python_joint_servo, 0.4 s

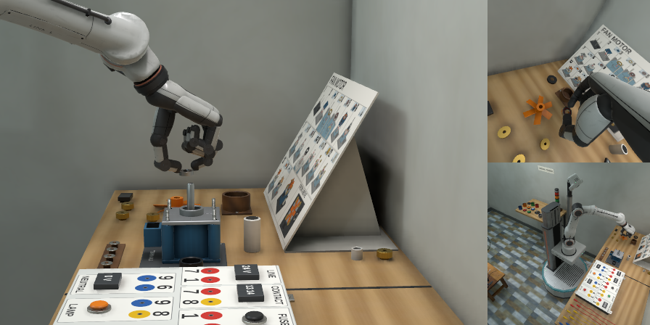R joints -41 5 104 -16 39 6, 511 412 89, -3 7 -100, 87 50 1, 9, tips 24 45 155, 25 86 157, 9 64 89, -14 60 80, -31 59 72. Torso joints 302. Base. Camera 672 -1046 390, -4 98 -19, 100 4 0
arm.servo_j([-0.714, 0.080, 1.820, -0.272, 0.678, 0.105])
arm.gripper.move(0.009)
arm.move_thumb(0.024, 0.045, 0.155)
arm.move_index(0.025, 0.086, 0.157)
arm.move_middle(0.009, 0.064, 0.089)
arm.move_ring(-0.014, 0.060, 0.080)
arm.move_little(-0.031, 0.059, 0.072)
torso.move(0.302)
base.move(0.000, 0.000, 0.000)

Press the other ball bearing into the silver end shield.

arm.servo_j([-0.525, -0.056, 1.899, -0.102, 0.757, -0.227])
arm.gripper.move(0.000)
arm.move_thumb(0.026, 0.056, 0.150)
arm.move_index(0.027, 0.075, 0.151)
arm.move_middle(0.009, 0.063, 0.090)
arm.move_little(-0.030, 0.059, 0.072)
